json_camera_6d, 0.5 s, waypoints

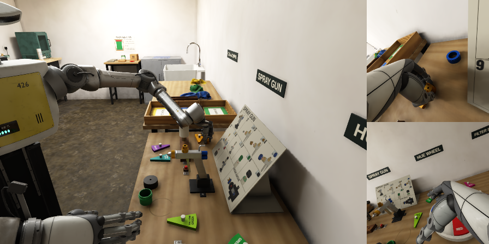R -163 219 491, 34 18 92, 94 0 -35, 104, tips 9 -10 133, 25 112 135, 6 113 135, -11 113 131. L 134 105 1196, 1 92 40, -55 34 -76, 19, tips 16 -34 133, 26 -69 135, 7 -69 134, -11 -43 69. Base. Camera 596, -1 -92 -40
{"right": {"position": [-0.163, 0.219, 0.491], "rotation": [0.063, -0.984, 0.167, 0.937, 0.001, -0.350], "gripper": 0.104, "thumb": [0.009, -0.010, 0.133], "index": [0.025, 0.112, 0.135], "middle": [0.006, 0.113, 0.135], "ring": [-0.011, 0.113, 0.131]}, "left": {"position": [0.134, 0.105, 1.196], "rotation": [0.834, 0.214, -0.509, -0.552, 0.337, -0.763], "gripper": 0.019, "thumb": [0.016, -0.034, 0.133], "index": [0.026, -0.069, 0.135], "middle": [0.007, -0.069, 0.134], "ring": [-0.011, -0.043, 0.069]}, "base": [0.000, 0.000, 0.000]}

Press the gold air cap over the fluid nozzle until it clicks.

{"right": {"position": [-0.163, 0.219, 0.491], "rotation": [0.063, -0.984, 0.167, 0.937, 0.001, -0.351], "gripper": 0.104, "thumb": [0.009, -0.010, 0.133], "index": [0.025, 0.112, 0.135], "middle": [0.007, 0.113, 0.135], "ring": [-0.011, 0.113, 0.131]}, "left": {"position": [0.129, 0.082, 1.179], "rotation": [0.788, 0.232, -0.570, -0.615, 0.325, -0.718], "gripper": 0.004, "thumb": [0.016, -0.043, 0.131], "index": [0.025, -0.063, 0.133], "middle": [0.006, -0.063, 0.132], "ring": [-0.011, -0.045, 0.063]}, "base": [0.000, 0.000, 0.000]}
